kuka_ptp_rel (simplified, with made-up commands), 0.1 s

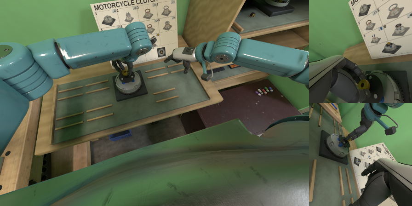R joints 45 69 -54 124 49 -41 11, 469 -232 125, 32 1 -95, 67 70 23, 64, tips 15 -7 124, 15 100 125, 7 44 74. L joints 87 -2 -95 77 52 -105 122, 510 -3 122, 0 1 -100, -72 -70 0, 22, tips 14 -28 124, 24 -64 125, 6 -65 124. Torso joints 355. Base. Camera 113 -19 531, 44 -14 -89, -29 -96 0

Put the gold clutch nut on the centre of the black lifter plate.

R: PTP_REL {A1 0.00, A2 0.09, A3 0.02, A4 0.04, A5 0.05, A6 0.05, A7 -0.01}
R: GRIP(63.8)
L: PTP_REL {A1 1.26, A2 3.93, A3 -1.48, A4 5.11, A5 -1.15, A6 6.93, A7 -7.42}
L: GRIP(7.4)
L: SET_thumb({thumb_x -0.1, thumb_y 1.3, thumb_z 0.5})
